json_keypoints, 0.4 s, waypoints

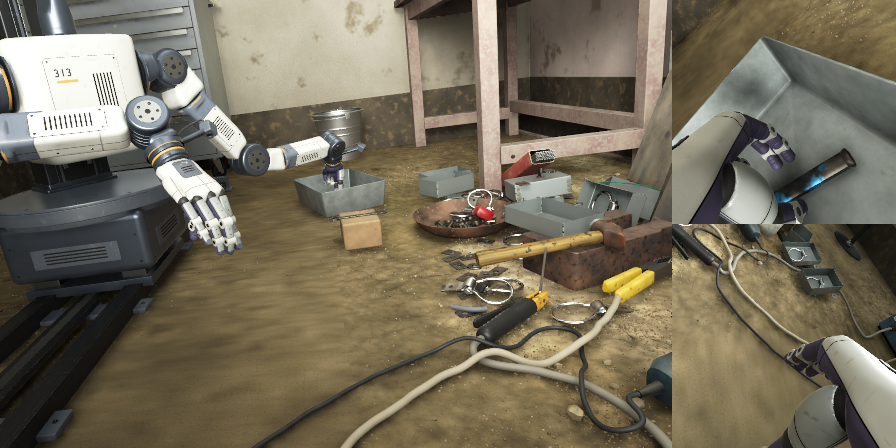R 618 -55 223, 0 0 -100, 100 0 0, 96, tips 15 -12 123, 21 106 124, 4 106 125, -13 107 122, -28 104 102. L 72 823 39, 0 1 -100, 74 -67 0, 38, tips 15 -19 124, 24 -72 126, 6 -72 125, -10 -41 59, -22 -41 54. Base. Camera 1332 -478 460, -68 68 -28, 73 68 -12
{"right": {"points": [618.1, -54.8, 342.8, 560.0, -54.8, 222.8, 676.0, -54.9, 222.7], "thumb": [14.9, -12.0, 123.1], "index": [21.1, 105.6, 124.2], "middle": [3.9, 106.3, 125.3], "ring": [-12.5, 106.7, 121.6], "little": [-28.1, 104.4, 102.2]}, "left": {"points": [71.7, 822.5, 158.7, 93.2, 804.0, 38.6, 50.3, 842.4, 38.8], "thumb": [14.9, -19.3, 124.4], "index": [23.8, -71.8, 125.7], "middle": [5.7, -71.9, 125.4], "ring": [-10.2, -41.4, 59.4], "little": [-22.0, -40.7, 53.5]}, "base": [0.0, 0.0, 0.000]}

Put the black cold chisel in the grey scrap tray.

{"left": {"points": [71.5, 822.9, 227.9, 92.8, 804.5, 107.8, 50.3, 842.5, 108.0], "thumb": [15.2, -21.0, 124.3], "index": [23.8, -72.6, 125.8], "middle": [5.8, -73.5, 125.4], "ring": [-10.1, -40.4, 64.9], "little": [-20.8, -38.5, 58.0]}, "base": [0.1, -0.1, 0.000]}
